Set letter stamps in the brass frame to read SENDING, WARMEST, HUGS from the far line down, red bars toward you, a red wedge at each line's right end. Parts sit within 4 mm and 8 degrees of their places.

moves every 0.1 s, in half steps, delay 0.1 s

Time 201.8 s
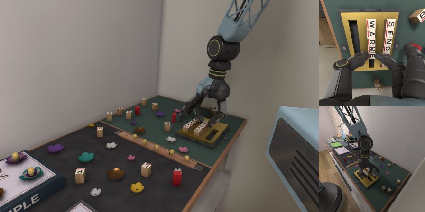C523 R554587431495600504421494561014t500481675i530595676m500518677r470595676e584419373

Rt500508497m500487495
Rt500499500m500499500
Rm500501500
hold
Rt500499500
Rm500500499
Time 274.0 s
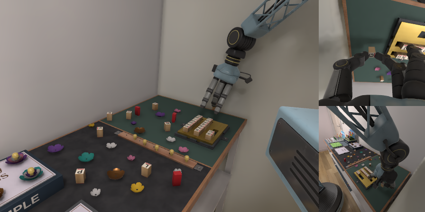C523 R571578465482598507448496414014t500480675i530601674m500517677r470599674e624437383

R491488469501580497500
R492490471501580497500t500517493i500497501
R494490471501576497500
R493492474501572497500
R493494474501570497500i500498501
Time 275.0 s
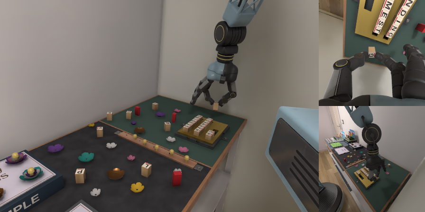C523 R567573450506598518407499536014t500480675i530595677m500517677r470595676e576414368

R492494472498582496500e399512471
R492494471498586496500e405516473
R489496470498586496500
R492496471496586497500
R494498471496586497500
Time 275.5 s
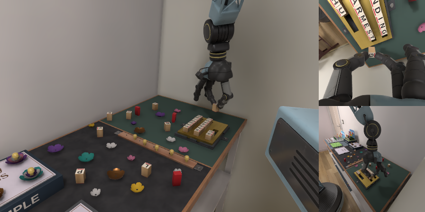C523 R565572442518598507459501591014t500480675i530595677m500517677r470595676e553417361

R494498471497586499500
R493500470497586499500
R494500471496588500500
R494500471496588502500
R494500471496586502500e484512499
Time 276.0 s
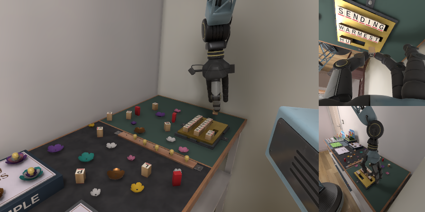C523 R563571434516598489538504592014t500480675i530595677m500517677r470595676e542422359

R495500469496586502500e486510498
R496502471498586501500e493506499
R496502471499586503500e498498496
R498500470499586503500e499494494
R495500469499586503500e500490491
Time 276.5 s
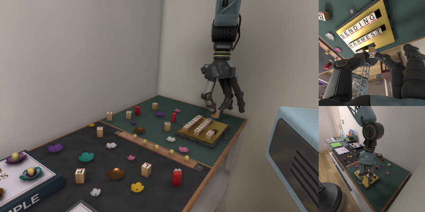C523 R561571426501598480593506535014t500480675i530595677m500517677r470595676e539424358

R495502469499584503500e502488490
R496504471500582504500e501486488
R499508471502576504500
R497514472501568502500
R496520479501552502500
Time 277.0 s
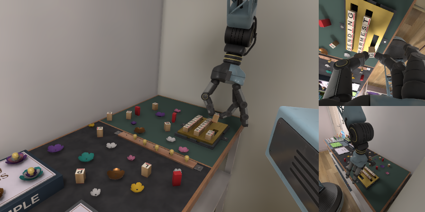C523 R560573418485598487592509462014t500480675i530595677m500517677r470595676e539421355

R499528489501528502500
R500526496500510500500
R499514498
R500504500500500500500
hold
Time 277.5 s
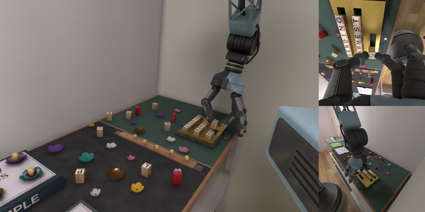C523 R559578416482598490583509444014t500480675i530595677m500517677r470595676e538422356

hold
R500516500499500503500
R500532500
R503532501499500503500e498522519
R500518500
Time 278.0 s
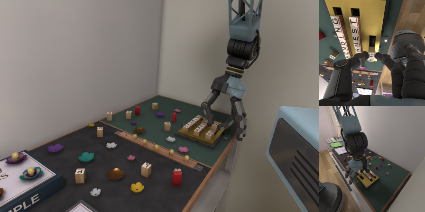C523 R559583416481598489582510444014t500480675i530595677m500517677r470595676e539424359

R501508497
R504508498499500498500
R499508503494500488500
R493508504487500480500
R489506501488500481500
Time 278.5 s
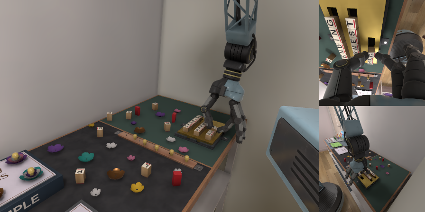C523 R559585416485598486583505444014t500480675i530595677m500517677r470595676e536428360

R493504499492500488500
R496502497497500495500
R498504496
hold
hold
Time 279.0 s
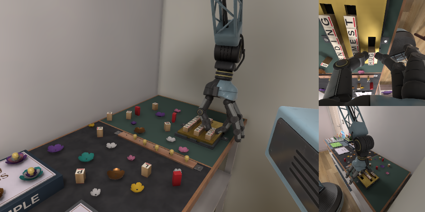C523 R558587416493598481583496444014t500480675i530595677m500517677r470595676e529433358

hold
Rt500509497m500486495
Rt500499500m500499500
Rm500501500
R500500500
Rt500500499
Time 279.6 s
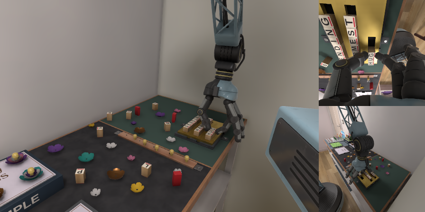C523 R558587416493598481583496444017t500479675i530595677m500519678r470595676e529433358

Rt500499500m500500499
Rt500497500m500502500
hold
Rt500497500m500502500
Rm500501500
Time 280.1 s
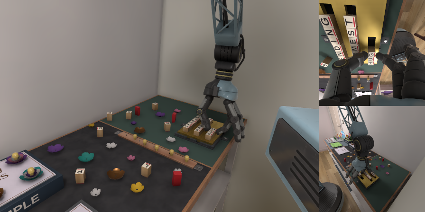C523 R558587416493598481583496444020t500477675i530595677m500521678r470595676e529433358

R500490500
R500474500t500497500
R488462502500488500500t500499500i500505497r500505497
R466458509500466500500i500517491m500501500r500517491
R447466514499442503500t500500501i500519489r500517491
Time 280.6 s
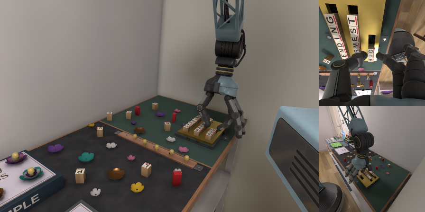C523 R557582416493598481585496447024t500475675i530595676m500522678r470595676e529430356

R437482517500426504500i500519488r500516490e482500482
R435494518500418504500i500514490r500512491
R438498514500414504500i500511491m500501500r500511491
R444498513499416503500i500507494r500509492
R448500513501416502500r500506495
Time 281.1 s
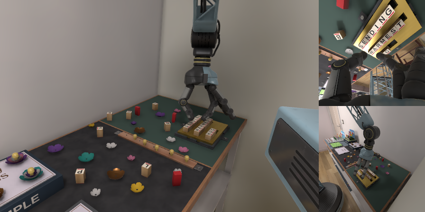C523 R541577420504598480599499512025t500475676i530621661m500523678r470618662e525429351

R447500511501416502500
R448500509501416502500i500501499e484500481
R451496510502416499500
R449494511502416499500
R446490510503416501500
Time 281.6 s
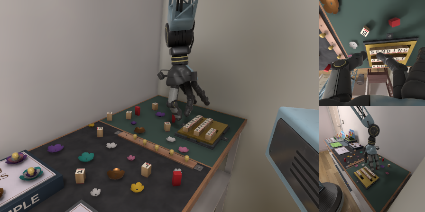C523 R528577424516598488561499579025t500475676i530624657m500523678r470625657e521429348

R449490511503416501500
R446488510503416501500
R446488510501416502500
R449486511501416502500
R450484512501416502500
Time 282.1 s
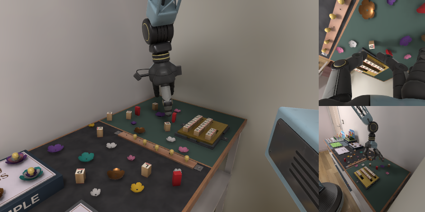C523 R513574427519598504486498599025t500475676i530624657m500523678r470624657e522425344

R447486511501416502500
R447488511501416502500e524482508
R449486511501416502500
R449486511501416502500
R450486512499416503500
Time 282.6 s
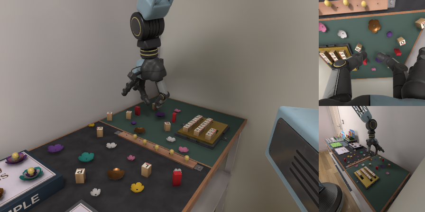C523 R499570431509598517419498559025t500475676i530624657m500523678r470624657e529420346

R449484515499416503500
R448484513499416503500
R450486512499416503500
R451486514498416501500
R449486515498416501500
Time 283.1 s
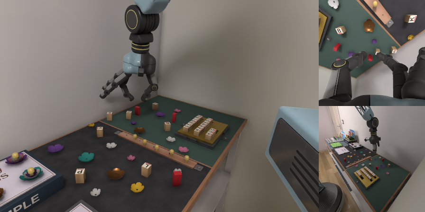C523 R484567434494598518401497483025t500475676i530624657m500523678r470624657e542420357

R447486514499416503500
R448486513499416503500e542540555
R447488516498416501500e532550553
R446494517498414501500e522564556
R445512520496418502500e506580555
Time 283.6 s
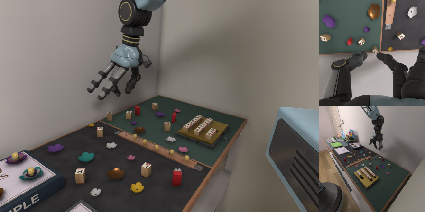C523 R470563438484598508443497418025t500475676i530624657m500523678r470624657e553429371

R443536520496428500500e484600551
R452558516497448499500
R473572509499474498500
R492564502
R500548500
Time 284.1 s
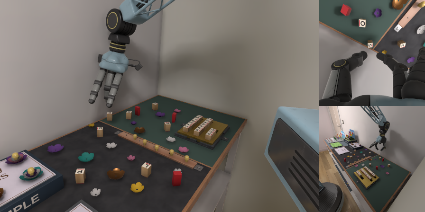C523 R458574442485599495495494400025t500475676i530624657m500523678r470624657e549452382

R500530500
hold
hold
hold
hold
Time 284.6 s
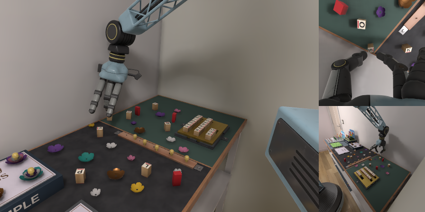C523 R457581442485599496495495400025t500475676i530624657m500523678r470624657e548456383

R500520500t500498500m500502500
R501538502
R501542502
R500530500
R499512498
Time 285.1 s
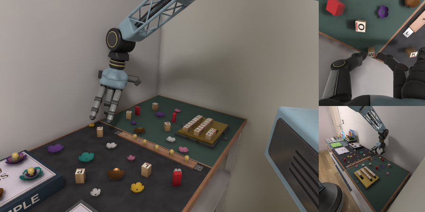C523 R457588443485599495495495400029t500473676i530624657m500525678r470624657e547460384

R500504500
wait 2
Rt500502500m500499500
Rt500505500m500496500
hold
Rt500505500m500496500
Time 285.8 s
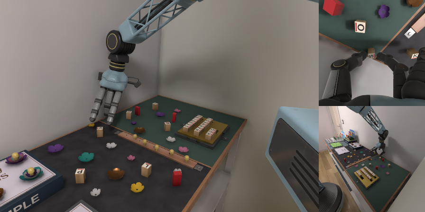C523 R457589443484599496495495400027t500474676i530624657m500524678r470624657e547462385

Rt500505500m500496500
Rt500505500m500496500
Rm500496500
Rt500506498i500498502m500491497r500498502
Rt500512495i500493506m500480492r500494505
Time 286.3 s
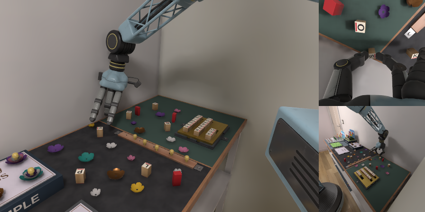C523 R457589443484599496495495400017t500480676i530624657m500520678r470624657e547462385

Rt500516493m500474488r500493506
Rt500515493i500492506m500476489r500493506
Rt500516493i500492506m500476489r500492506
Ri500492506m500475489r500492506
Rt500517493i500492505m500474488r500492506
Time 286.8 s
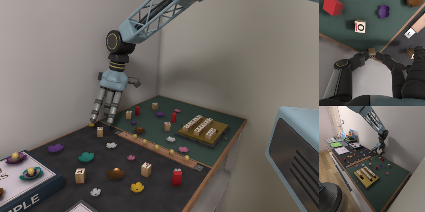C523 R457589443484599496495495400014t500481675i530615664m500519677r470616664e547462385

Ri500492505m500473488r500492505
R500496500i500492505
R500482500i500492505r500497502
R504464498500502500500i500492505m500474488r500496502
R519450493501520502500
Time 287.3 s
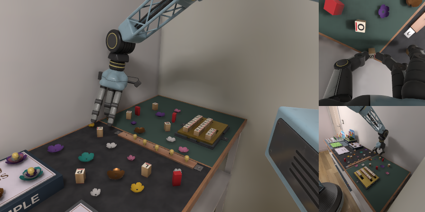C523 R457588443484599496495495400014t500481675i530604672m500518677r470606671e547461384

R537446488503542501500
R552458487503564501500i500499500r500497502
R556474487502578499500r500496502
R559486488501584497500
R558490486501586497500i500498501r500499500
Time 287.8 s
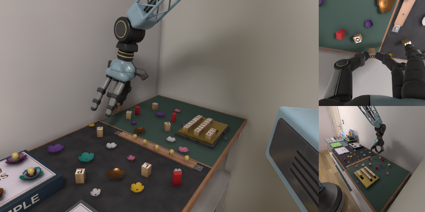C523 R467577440484599505452497412014t500481675i530598675m500519677r470601674e550441377

R558492486501588497500i500497501r500499500
R557492488501586497500r500498500
R555492489500586496500
R557494488500586496500i500499500r500497501
R556496487500586496500e447482446
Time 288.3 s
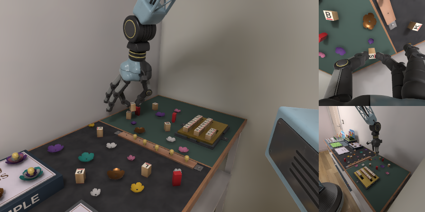C523 R483574437494599515403498474014t500481675i530595676m500519677r470596675e542427363

R554494488500586496500e450490451
R554496488498586496500e457496459
R558496490498586496500e464502469
R558496490498586496500
R557498488498586496500
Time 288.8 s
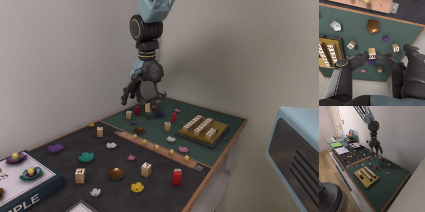C523 R498573434508599514415500552014t500481675i530594676m500519677r470595676e531423351

R558498490498586496500
R558498490496586497500
R558498490497586499500
R558498490497586499500
R559496492497586499500
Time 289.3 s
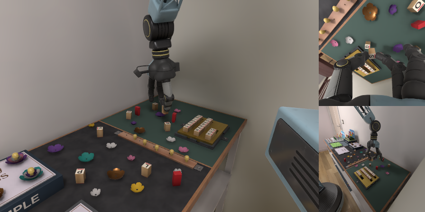C523 R514572431516599501479502598014t500481675i530594676m500519677r470595676e527425349

R561496491496586500500
R562498490496586500500e507504510
R562498490498586501500e507502510
R560498489498584501500
R562498490498584501500
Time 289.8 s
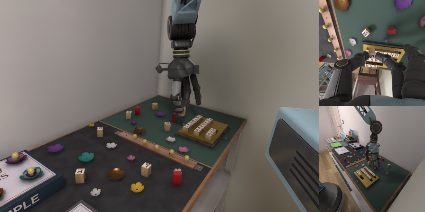C523 R530572428510599487557505582014t500481675i530594676m500519677r470595676e528425351

R562500490499586503500
R562498488499586503500
R562498488499586503500e521490510
R562500488499584503500e520490508
R562504488499584503500e522490507
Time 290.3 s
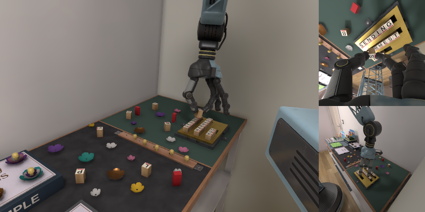C523 R546571424495599484599507515014t500481675i530594676m500519677r470595676e535422354

R561506487499584503500e522490507
R557512488501578502500e520492508
R546518490501566502500e514498509
R529526494500540500500
R512530498500516500500
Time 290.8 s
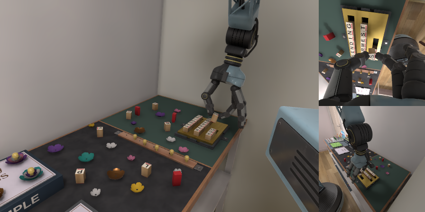C523 R561574421483598492583510445014t500481675i530594676m500519677r470595676e540420356

R502522499
hold
hold
hold
R500516500
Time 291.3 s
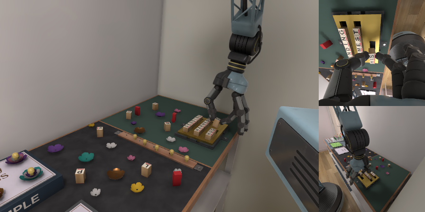C523 R562579421483598493579510439014t500481675i530594676m500519677r470595676e540423358

R500530500498502501500
R501530502
R501520502
R504510498
R504506498499500498500
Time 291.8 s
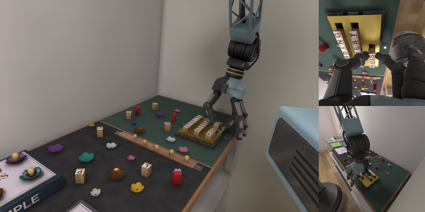C523 R562584421482598492578509438014t500481675i530594676m500519677r470595676e540426362

R498504501492500488500
R493504504487500480500
R489504501487500480500
R493504499493500486500
R496502497
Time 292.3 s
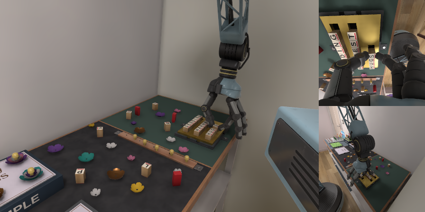C523 R561586421493599485578496438014t500481675i530594676m500519677r470595676e532433360

R496504497
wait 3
Rt500512495m500480492
Rt500504499m500493498
Rt500499500m500501500
hold
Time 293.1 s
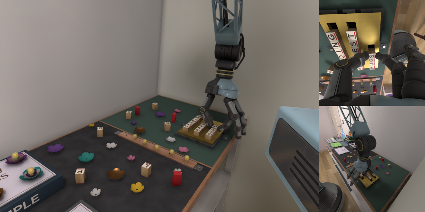C523 R561586421496599484578494438016t500480676i530594676m500520678r470595676e529434360

Rt500499500
Rm500500499
Rt500497500m500502500
Rt500497499
Rm500502500
Rm500501500
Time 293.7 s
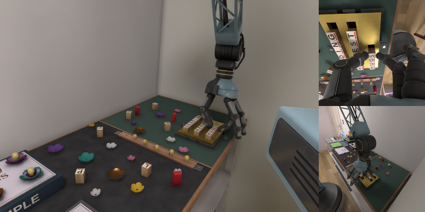C523 R561586421495599484578494438021t500478676i530594676m500522678r470595676e529434360

R500498500t500498500m500499500
R500484500m500499500
R498468501500496500500
R484462508500478500500i500510495r500510495
R466466517503458501500t500499501i500517491m500501500r500519489e486488478
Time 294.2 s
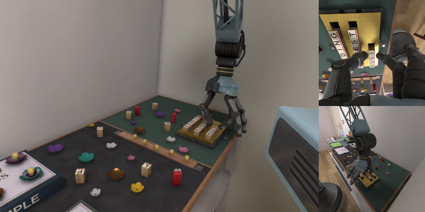C523 R561583421496599484579494439022t500476675i530594676m500522678r470595676e530432358

R455476530506438499500i500517491r500520488e485492479
R451484536507424501500t500499501i500516490r500519487e493492486
R452492538507420501500i500514490r500513491
R451498536506418503500i500512491r500508494
R449500533506418503500r500504496
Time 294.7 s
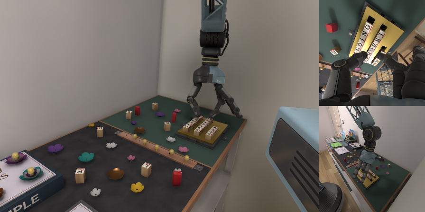C523 R550577429503599489600496492025t500475676i530616664m500523678r470620661e528430354

R452500534508420503500
R450498535508420503500i500502498r500504496
R449494536506420503500i500501499r500505496
R449490536506420503500e514492506
R450486537507422505500r500504496e518492509
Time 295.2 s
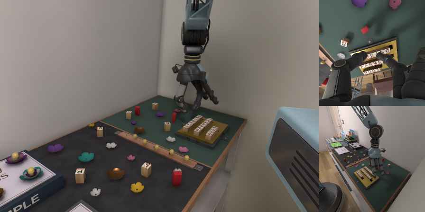C523 R536577439506600498577496564025t500475676i530624657m500523678r470621660e530428356

R452492534505428506500
R461500529505440504500
R478514518504464503500
R490524507501486502500
R498518501
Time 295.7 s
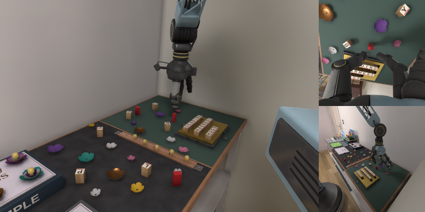C523 R525576447502600505530495595025t500475676i530625657m500523678r470625657e535428359

hold
R501500497
hold
hold
hold
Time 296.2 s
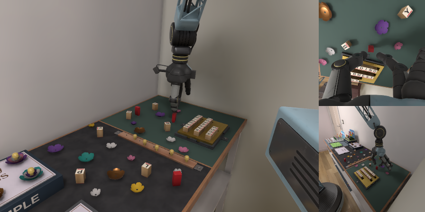C523 R525579447502600505528495596025t500475676i530625657m500523678r470625656e535430360

R500506500500510500500t500498500m500502500
R496516502500520500500
R496528500500516500500
R499534498
R502530499
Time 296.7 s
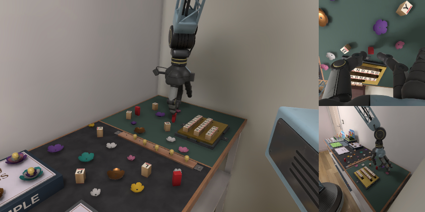C523 R524582447502600505537495593028t500473676i530625657m500525678r470625656e533433361

R502522499
R500510500
R500502500
hold
hold
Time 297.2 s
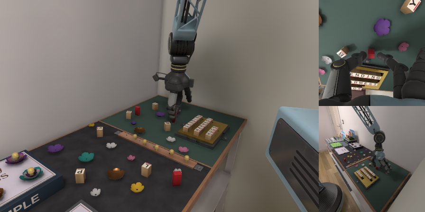C523 R524587447502600505537495593028t500473676i530625657m500525678r470625656e532436363

Rt500504500m500497500
Rt500505500m500495500
Rt500505500
Rt500505500m500495500
Rt500505500m500495500
Rt500504499i500499500m500495499r500499501
Rt500510496i500496504m500484494r500494505
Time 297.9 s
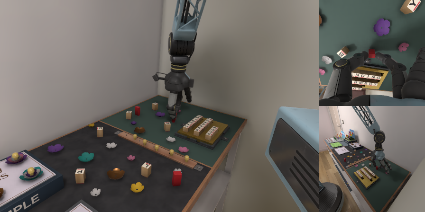C523 R524587447502600505537495593017t500479676i530624657m500519678r470625656e532436363

Rt500516493i500493506m500475488r500493506
Ri500492506r500493506
Rt500516493i500492506m500476489r500492506
Rt500516493i500492506m500475489r500492506
Rt500517493i500492505r500492506
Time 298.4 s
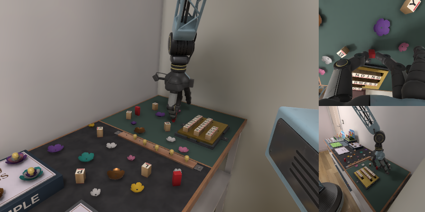C523 R524587447502600505537495593014t500481675i530615665m500517677r470616664e532436363

Ri500492505m500474488r500492505
R500490500i500492505r500492505
R500474500i500492505r500492505
R509458500500490500500i500492505r500492505
R523446501498472501500i500492504r500492504
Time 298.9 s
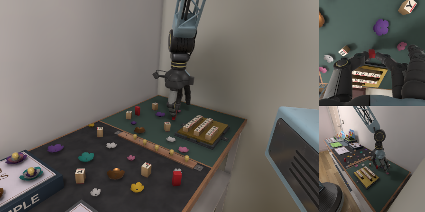C523 R524583447502600505536495593013t500481675i530603672m500517677r470604672e533434362

R540450504494452501500
R555464506491432500500
R562480506490422498500i500497501r500497501e568480528
R562486506490418498500e563486526
R559488505492418497500
